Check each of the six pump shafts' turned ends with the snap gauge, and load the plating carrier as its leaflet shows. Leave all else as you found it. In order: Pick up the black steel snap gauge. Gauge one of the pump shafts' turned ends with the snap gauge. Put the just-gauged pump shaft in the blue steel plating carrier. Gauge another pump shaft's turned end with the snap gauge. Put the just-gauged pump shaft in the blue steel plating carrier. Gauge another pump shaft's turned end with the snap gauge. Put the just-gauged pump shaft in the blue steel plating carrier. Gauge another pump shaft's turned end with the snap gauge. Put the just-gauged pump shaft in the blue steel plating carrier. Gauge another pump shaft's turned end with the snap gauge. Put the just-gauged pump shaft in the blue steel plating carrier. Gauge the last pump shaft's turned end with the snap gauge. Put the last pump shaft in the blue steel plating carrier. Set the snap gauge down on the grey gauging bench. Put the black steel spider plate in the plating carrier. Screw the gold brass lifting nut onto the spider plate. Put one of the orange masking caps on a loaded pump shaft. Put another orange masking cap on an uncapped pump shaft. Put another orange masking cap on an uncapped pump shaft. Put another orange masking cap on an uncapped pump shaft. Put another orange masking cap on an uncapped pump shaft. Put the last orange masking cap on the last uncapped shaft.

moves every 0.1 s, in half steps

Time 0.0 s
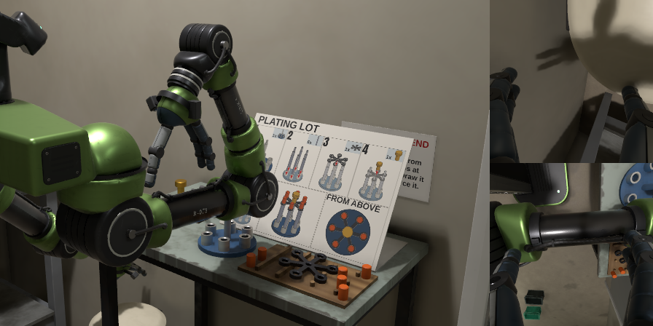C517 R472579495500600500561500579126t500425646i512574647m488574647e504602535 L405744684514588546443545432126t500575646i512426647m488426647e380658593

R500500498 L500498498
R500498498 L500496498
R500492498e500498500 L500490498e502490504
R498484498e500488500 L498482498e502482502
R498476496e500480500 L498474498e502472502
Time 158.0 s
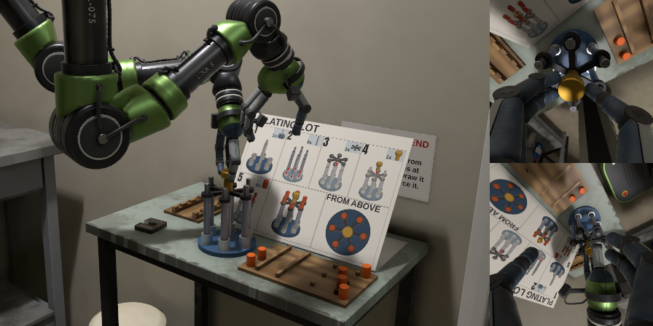C517 R516566522492596525406501465085t500449646i512551647m488551646e441554460 L493596548497600504537505407031t500526644i512479646m488478646e406539542

L500498500498334498500t500499501m500499501
L502496500498332496500t500497500i500502500m500502500
L502496500500350496500t500491498i500507498m500507498
L502496498500432496500t500483494i500513496m500513496
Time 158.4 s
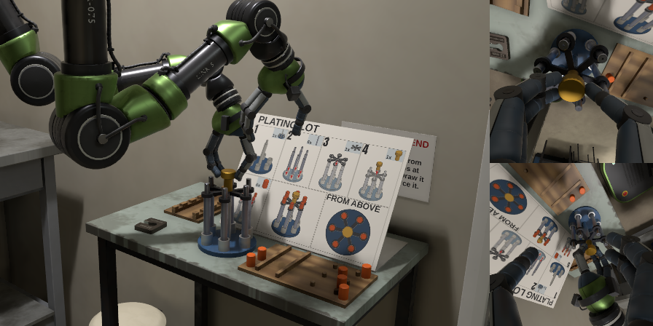C517 R516566522492596525406501465085t500449646i512551647m488551646e441554460 L493596548495600500594505466027t500524645i512481646m488480646e396545538

L500496498500528496500t500482493i500514496m500513496
L498496498500606496500t500485495i500512497m500510497
L498496498500646498500i500513496m500511497
L498496498498660498500t500486495i500512496m500510497
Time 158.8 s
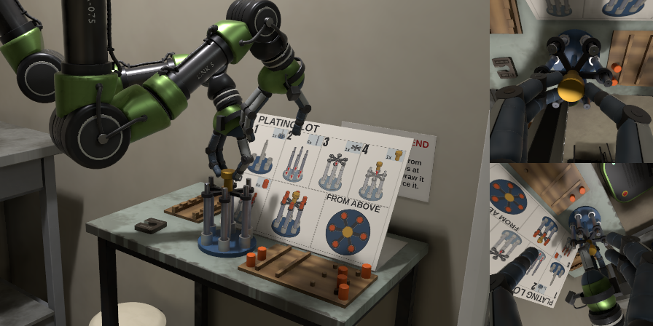C517 R516566522492596525406501465085t500449646i512551647m488551646e441554460 L493596548496600504568505427025t500523644i512481646m488481646e398544539

L496496498496666498500t500487497i500511497m500509498
L496496498496668498500t500489497i500510497m500508498
L496496498496660500500i500509497m500507498
L496496496496618500500t500490497i500508497m500506498
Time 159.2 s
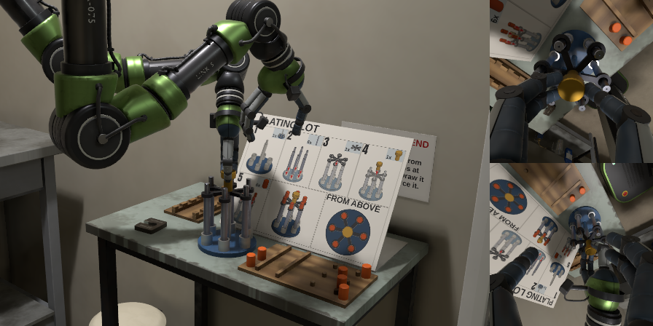C517 R516566522492596525406501465085t500449646i512551647m488551646e441554460 L493596548500600505488505401025t500523645i512481646m488481646e410536542

L496496496496570502500t500492498i500507498m500505499
Lm500505499
Lt500493498i500507498m500505499
hold
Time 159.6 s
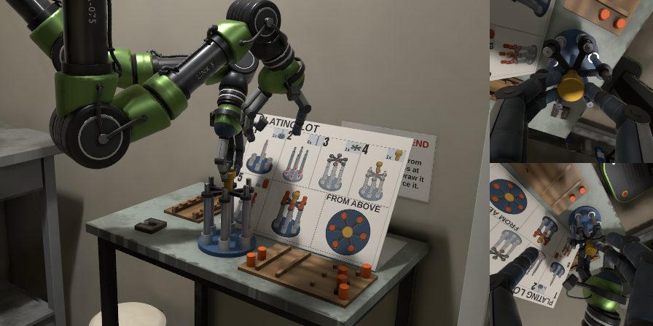C517 R516566522492596525406501465085t500449646i512551647m488551646e441554460 L493596548501600503468503405026t500523645i512480646m488480646e414533543

Lt500494498i500506498
L496498498500494500500t500496499i500505499m500503499
L498498498500452500500t500499500i500502500m500501500
L498498498500404500500t500501500i500499500m500499500
L498498500500364500500t500502500i500498500m500498500
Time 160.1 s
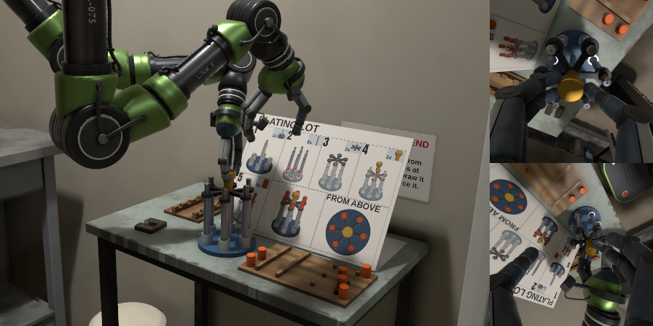C517 R516566522492596525406501465085t500449646i512551647m488551646e441554460 L494596548500600504487504401028t500524645i512479647m488478647e412535543

L498498500498344498500t500503500i500497500m500498500
L498498500498336498500
L498498500498334498500t500499500i500499500m500500499
L498498500500334498500t500497500m500500499
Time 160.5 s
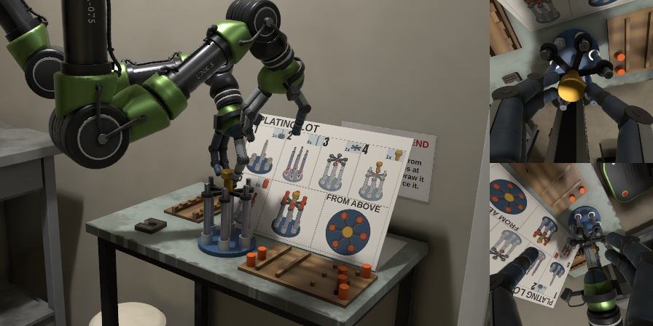C517 R516566522492596525406501465085t500449646i512551647m488551646e441554460 L493596548496600503565505424032t500526645i512477647m488477646e400542540

L500496500500350496500i500502500m500502500
L502496500500432494500i500503499m500502500
L500498498500528494500t500490497i500509497m500508498
L498498498500606496500t500482493i500514495m500514495
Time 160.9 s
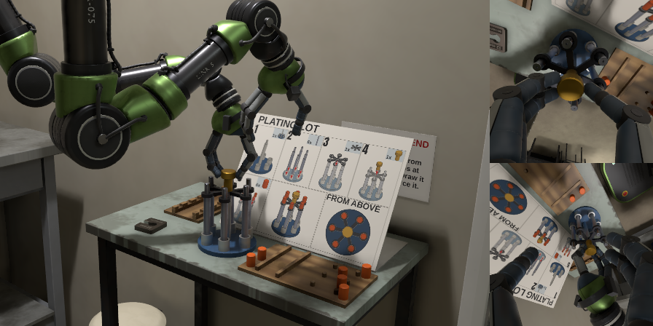C517 R516566522492596525406501465085t500449646i512551647m488551646e441554460 L493596548496600501593504465028t500523645i512479646m488479646e395545537

L496498498500646498500t500486495i500511497m500511497
L498498498498660498500i500511497m500510497
L496498498498666500500
L496498498498668500500t500488496i500510497
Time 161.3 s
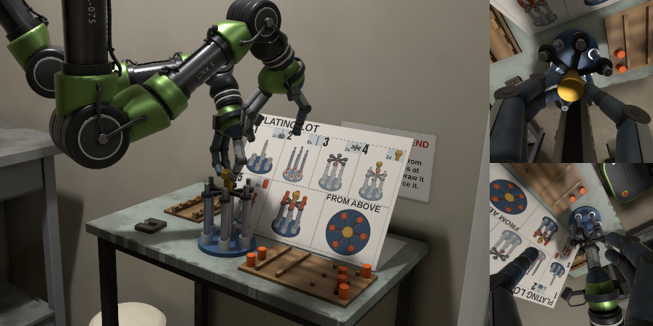C517 R516566522492596525406501465085t500449646i512551647m488551646e441554460 L493596548498600504541505409025t500522644i512480646m488480645e403541541

L496496498496652500500t500491497i500508498m500507498
L496496498496570500500t500497499i500503499m500502499
L498496498496474500500t500501500i500499500m500499500
L498498498498396500500t500502500i500498500m500498500
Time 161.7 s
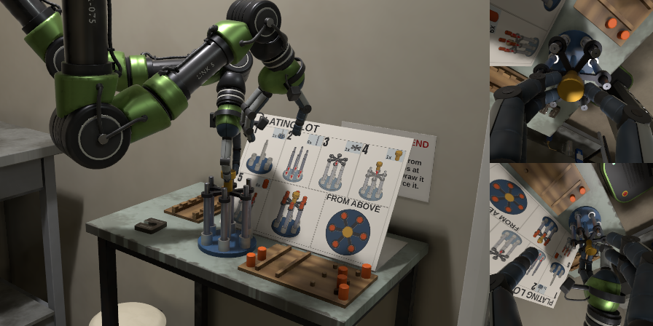C517 R516566522492596525406501465085t500449646i512551647m488551646e441554460 L493596548500600504492504400027t500524644i512479646m488479646e410536543

L498498500498356500500i500498500m500498500
L496498500498340500500
L498496500498336498500t500501501m500499501
L500496500500334498500t500496500i500504500m500503500
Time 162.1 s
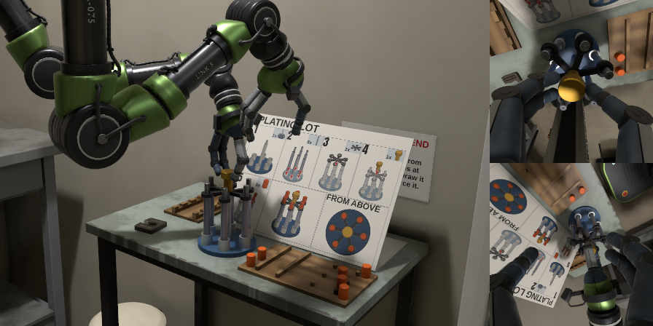C517 R516566522492596525406501465085t500449646i512551647m488551646e441554460 L493596548496600503565505425032t500526645i512478646m488477646e400543540

L502496500500352496500t500489497i500509498m500508498
L500498498500434496500t500480493i500515495m500515495
L498498498500530496500t500480492i500515495m500515495
L496498498500606498500t500487496i500510497m500510497
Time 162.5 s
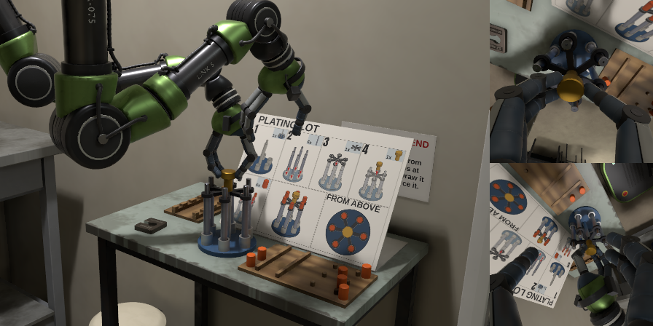C517 R516566522492596525406501465085t500449646i512551647m488551646e441554460 L494596548496600501593504464025t500522644i512481646m488480645e395545537

L496498496498644498500t500491497i500508498m500507498
L496498496498660498500t500490497m500507498
L494498496496662498500t500486495i500511496m500510497
L496496496496638498500t500477490i500519492m500517493
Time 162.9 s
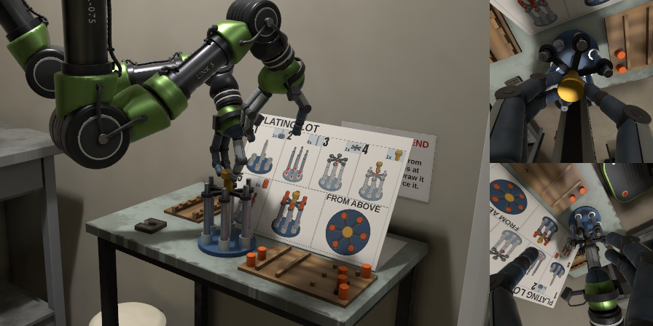C517 R516566522492596525406501465085t500449646i512551647m488551646e441554460 L493596548498600504541505409025t500523644i512481646m488480645e403541541

L496496496496608500500t500474488i500520491m500519492
L498494498498582500500t500474488i500524490m500519493
L498494498498566500500
L500494498498546500500
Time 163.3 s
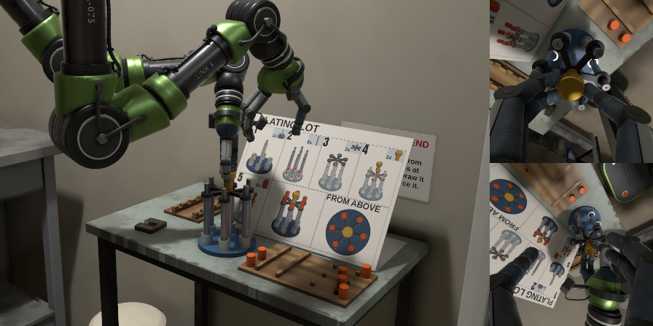C517 R516566522492596525406501465085t500449646i512551647m488551646e441554460 L493596548500600504491504400024t500522643i512479646m488482645e410536543

Lt500474489i500525490
hold
L502496496500506500500
Li500527489m500516494
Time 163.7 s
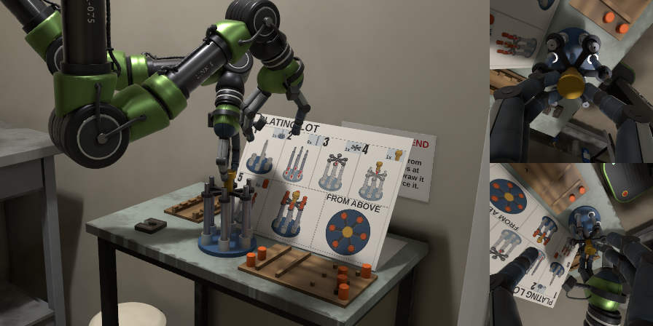C517 R516566522492596525406501465085t500449646i512551647m488551646e441554460 L492596548500600503481503402023t500521643i512479646m488484645e412535543

hold
Rt500503500i500497500m500497500 Lt500481492i500521492m500512495
R498502496t500507500i500495500m500494500 L504494496t500493498i500507498m500504498
R496506494t500503500i500497500m500497500 L504492496t500501500i500499500m500499500
R490512488498500498500 Lt500502500i500498500m500498500
